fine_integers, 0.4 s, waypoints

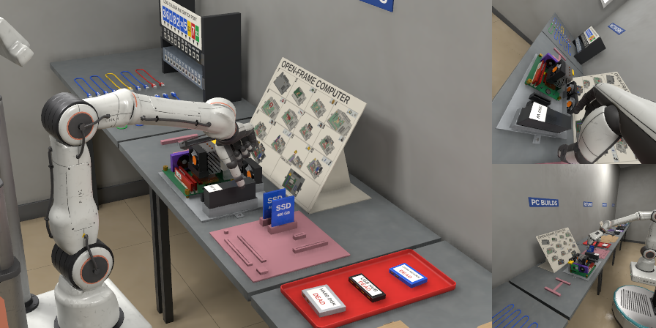R 601 147 940, 34 -5 -94, 50 86 13, 55, tips 22 14 177, 22 118 178, 9 62 106, -14 57 94, -30 56 84. Base. Camera -474 -1521 1888, 50 76 -42, 84 -55 0
60101,14741,93979,7525,26914,608,5491,2173,1405,17692,2154,11844,17827,908,6208,10566,-1384,5688,9361,-2996,5590,8411,0,0,0

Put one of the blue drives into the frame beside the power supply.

61831,11461,96432,13417,25809,-147,5554,2163,1351,17688,2158,11885,17827,906,6209,10577,-1391,5701,9381,-3003,5602,8368,0,-3,0
